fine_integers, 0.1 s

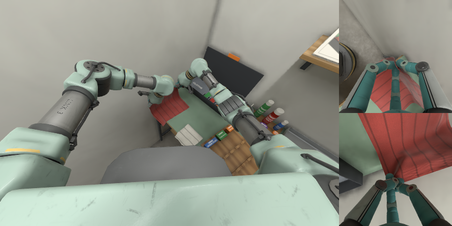R 693 -86 915, 29 42 -86, 10 88 46, 17, tips 0 14 138, -21 6 135, -1 -14 140. L 577 92 905, 29 42 -86, 75 46 48, 0, tips 0 10 144, 3 -4 142, -7 -4 143. Base. Head -3 56. Camera 100 -4 1491, 55 -3 -83, -5 -100 0
69273,-8582,91520,2422,27874,6677,1692,0,1363,13819,-2068,592,13482,-69,-1423,14047,57713,9181,90455,13742,26265,8060,0,0,1046,14425,323,-396,14206,-705,-391,14308,0,0,0,-534,9790

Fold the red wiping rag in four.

69196,-8190,91033,2404,27774,6794,4143,0,2318,12984,-2582,-1526,12062,2838,-1582,11699,57783,9650,89810,13700,26200,8222,2003,0,-1083,13026,-1848,1053,12142,1779,1003,12226,-10,-5,-2,-527,9790
